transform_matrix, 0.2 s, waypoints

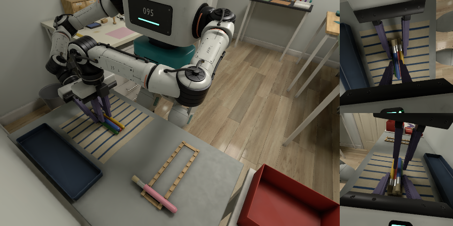R 430 -15 19, 1 84 -55, 100 -1 0, 48. L 437 20 47, 0 -1 -100, -100 1 0, 22. Base. Camera 671 448 523, -60 -37 -71, -57 82 6
right matrix: 0.011 1.000 0.011 0.430 0.548 -0.015 0.837 -0.015 0.837 -0.003 -0.548 0.019; gripper: 0.048
left matrix: -0.014 -1.000 0.000 0.437 -1.000 0.014 -0.007 0.020 0.007 0.000 -1.000 0.047; gripper: 0.022
base: 0.000 0.000 0.000

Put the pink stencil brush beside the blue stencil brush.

right matrix: 0.011 1.000 0.011 0.429 0.548 -0.015 0.837 -0.015 0.837 -0.003 -0.548 0.019
left matrix: -0.015 -1.000 -0.001 0.441 -1.000 0.015 -0.006 0.032 0.006 0.001 -1.000 0.075; gripper: 0.040
